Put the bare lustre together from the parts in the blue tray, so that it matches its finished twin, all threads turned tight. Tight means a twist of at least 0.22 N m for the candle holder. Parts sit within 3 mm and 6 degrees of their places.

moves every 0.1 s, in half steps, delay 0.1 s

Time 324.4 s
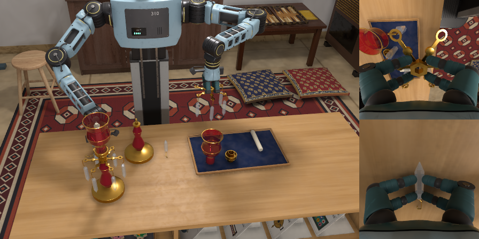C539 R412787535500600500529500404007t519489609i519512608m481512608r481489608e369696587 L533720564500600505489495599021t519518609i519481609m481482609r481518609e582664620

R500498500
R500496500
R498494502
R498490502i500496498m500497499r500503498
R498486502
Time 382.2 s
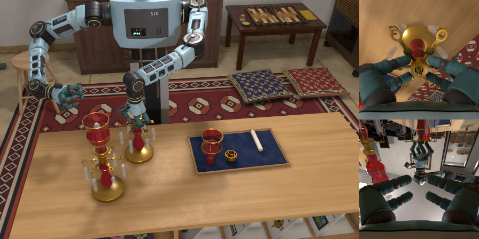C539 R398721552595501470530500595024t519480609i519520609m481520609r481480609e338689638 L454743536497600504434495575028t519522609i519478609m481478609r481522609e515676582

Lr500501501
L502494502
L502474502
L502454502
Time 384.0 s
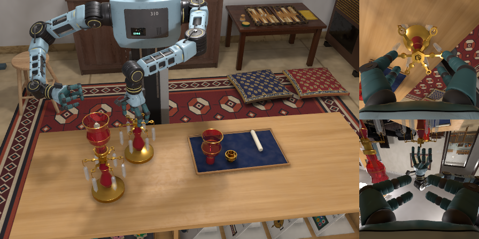C539 R398721552595501470530500595024t519480609i519520609m481520609r481480609e338689638 L454732536497600504434495575095t519558631i519446630m481447631r481554631e517671581

Li500495500
Lt500501500i500497500
L504496502498498500500t500490500i500511500m500510500r500490500
L508480502496490502500t500488500m500512500r500488500
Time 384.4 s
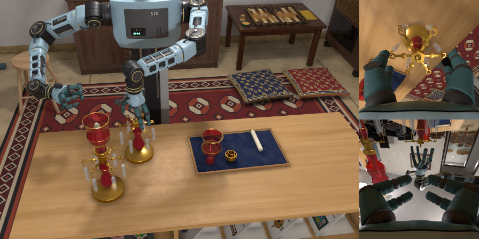C539 R398721552595501470530500595024t519480609i519520609m481520609r481480609e338689638 L454732536497600504434495575112t519566631i519434631m481434631r481565631e517671581

L518462503492480502500t500488500i500511500m500512500r500488500
L538444499486466502500t500489500i500511500m500511500r500489500
L564432496482452503500t500488500i500511500m500511500r500489500
L596428489480440505500t500488500i500511500m500511500r500489500
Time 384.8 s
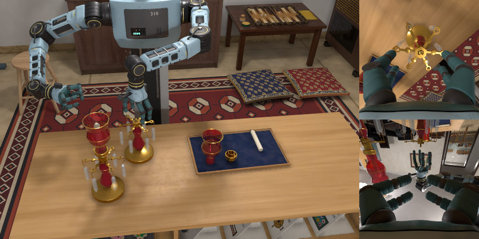C539 R398721552595501470530500595024t519480609i519520609m481520609r481480609e338689638 L458726536496600498425499567084t519549631i519449631m481449631r481550631e521668581

L621432484480432509500t500489500i500511500m500511500r500489500
L639442479480426511500t500490500i500511500m500511500r500489500
L647452475482424513500t500495500i500510500m500510500r500496500
L651460471484424513500t500496500i500505500m500504500r500495500
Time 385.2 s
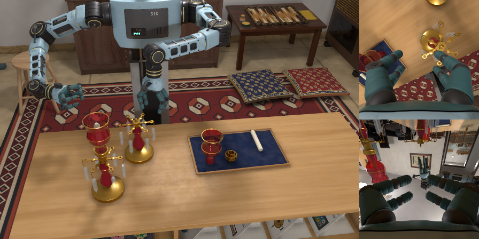C539 R398721552595501470530500595024t519480609i519520609m481520609r481480609e338689638 L476715532494599484406500535057t519536631i519462631m481462631r481538631e540662583

L655470469487424516500t500499500i500501500r500499500
L659478468489424518500t500493499i500508499m500508499r500490499
L661486466491422520500t500498499i500503499m500503499r500497499
L663492464493422520500t500501500i500501500m500501500
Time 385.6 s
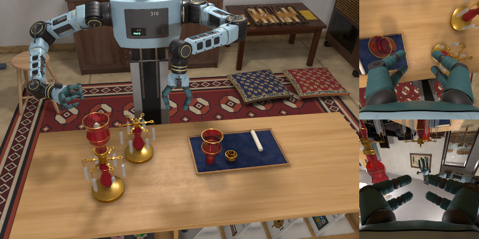C539 R398721552595501470530500595024t519480609i519520609m481520609r481480609e338689638 L500710527494596474400492494047t519531631i519468631m481468631r481532631e558660592

L663500464495424520500t500503500r500502500
L663508466501424520500
L661518468507424520500
L659530471511424518500i500499500
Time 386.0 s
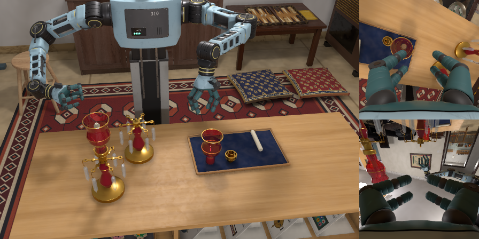C539 R398721553595501470530500595024t519480609i519520609m481520609r481480609e338689638 L526710521494595471413481454049t519533631i519468631m481467631r481533631e569662601

L653548479513424516500e513510516
L640572493516424515500e510514510
L618596506518424513500
L583620523520424511500
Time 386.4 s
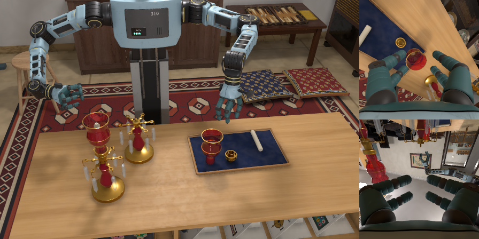C539 R398721552595501470530500595024t519480609i519520609m481520609r481480609e338689638 L549718517496597476442478422050t519533631i519467631m481467631r481533631e572665604

L549636536522424509500
L519648541522424507500
L499646540524426505500
L491638532524432501500
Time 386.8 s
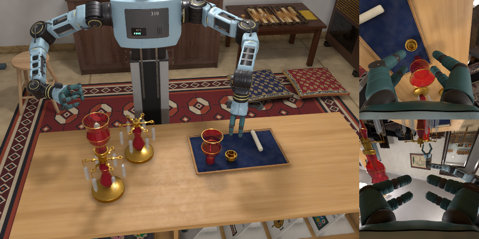C539 R398721552595501470530500595024t519480609i519520609m481520609r481480609e338689638 L558739522498599487481487403050t519533631i519467631m481467631r481533631e572671604

L489622522522444499500
L492602514516458499500
L494578508510474498500
L498548506
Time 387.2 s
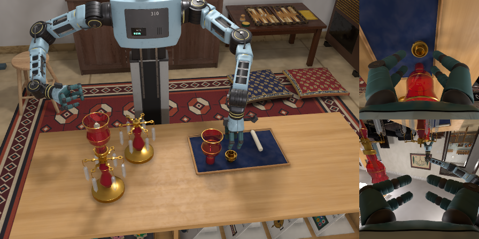C539 R398721552595501470530500595024t519480609i519520609m481520609r481480609e338689638 L556758526500600499511499401050t519533631i519467631m481467631r481533631e565679599

hold
hold
hold
hold
hold
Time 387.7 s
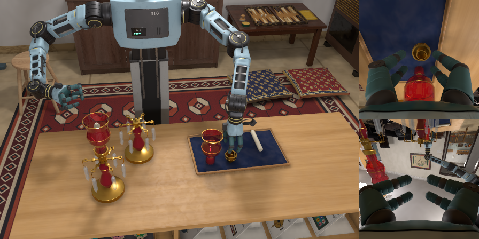C539 R398721552595501470530500595024t519480609i519520609m481520609r481480609e338689638 L556762526500600500514500401050t519533631i519467631m481467631r481533631e563682598

L500502500
hold
hold
L500502500
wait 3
L502518498
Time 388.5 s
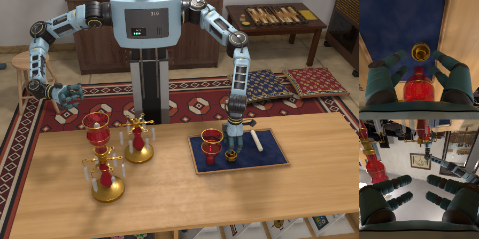C539 R398721552595501470530500595024t519480609i519520609m481520609r481480609e338689638 L556762526500600500514500401050t519533631i519467631m481467631r481533631e562682598

L502536496
L502554494
L502560494
L502556498
